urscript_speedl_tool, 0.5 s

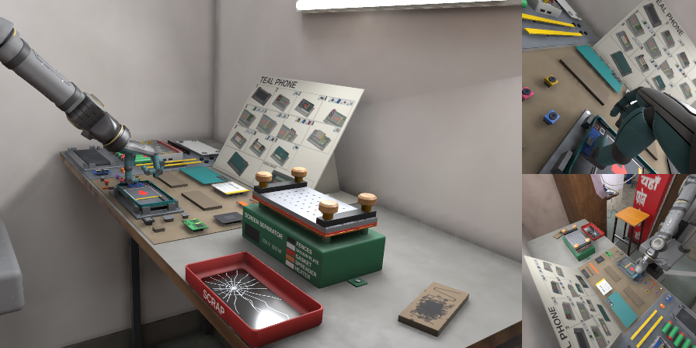R -253 326 1078, 12 99 8, 83 -14 53, 21, tips 13 16 91, 14 63 91, 5 36 62. Base. Camera 353, 1 26 96, 100 -4 0

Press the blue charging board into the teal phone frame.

speedl(in_tool([0.000, -0.009, 0.027, 0.00, 0.00, 0.00]), a=5)
rq_move(186)
set_thumb([0.000, 0.000, 0.000])
set_index([0.000, 0.000, 0.000])
set_middle([0.000, 0.000, 0.000])
set_base([0.000, 0.000, 0.000])
